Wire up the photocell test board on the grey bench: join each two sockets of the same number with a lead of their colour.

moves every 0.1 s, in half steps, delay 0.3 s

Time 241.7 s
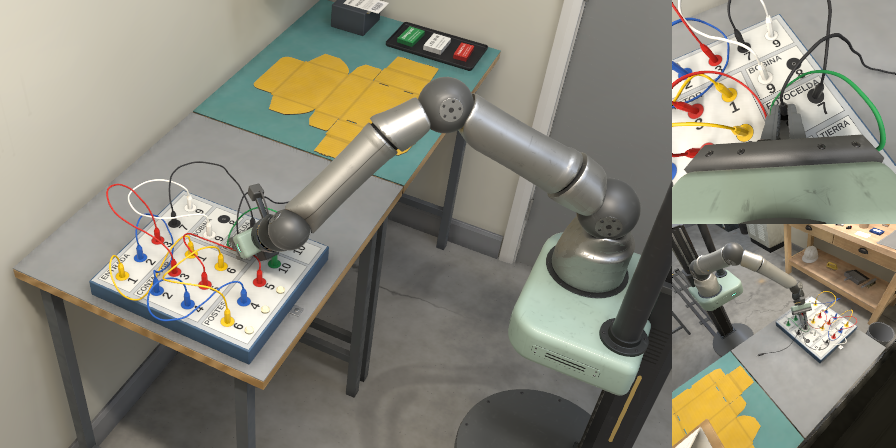C542 R468811573456569557579500562011e562718567

hold
R500500500500500500500
R503496497
R508490493
R515476482
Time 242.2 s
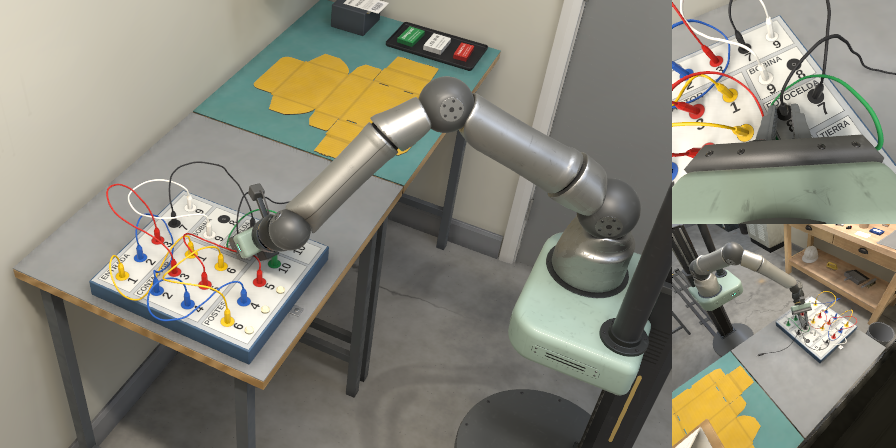C542 R468810573455569557579500562020e563717567

R523460469497500499500
R529442460494496496500
R532426457490492491500
R534424463484486484500
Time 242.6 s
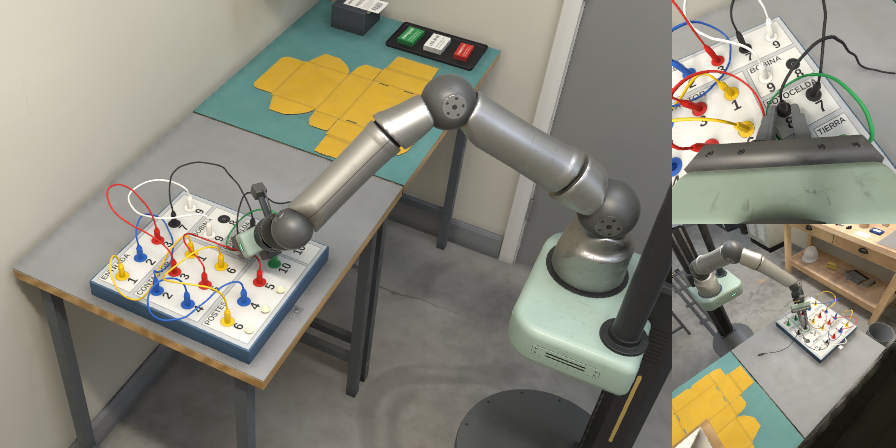C542 R470808571455569557579500562020e564715567

R534432476478480480500
R532454500476474472500
R528484526472468467500
R527504548473462465500
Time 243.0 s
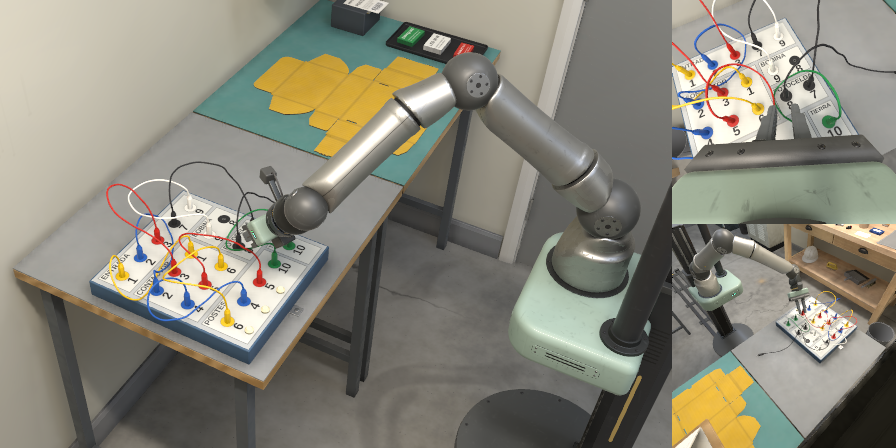C542 R476795563456574551576500565020e572703568

R528510562475458464500
R533512571479454465500
R535512583484448467500
R538512591490442472500
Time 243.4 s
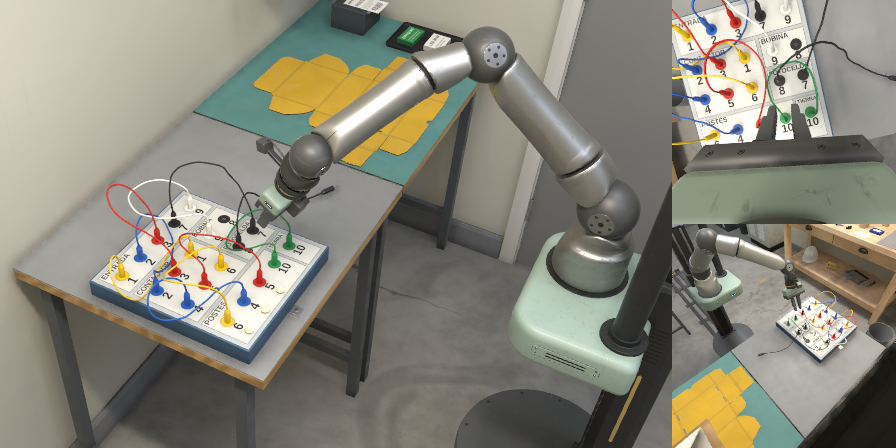C542 R484787566468592524557499582020e580700583

R540514598495436474500
R542512602500434477500
R543512606503434478500
R544512609505434473500
